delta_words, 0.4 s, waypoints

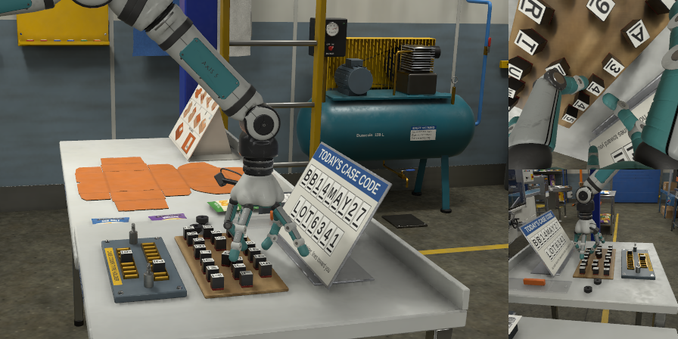R 16 524 1452, 0 100 -1, 100 0 -5, 94, tips 0 -24 146, 111 -36 130, 13 18 146, -69 95 129, -111 -36 130. Base. Camera 563, 1 25 97, 100 -2 0

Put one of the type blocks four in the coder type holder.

R left 1 down 11 tipaway 0 open 1t500499500i501499499m501500500r500500500l499499499
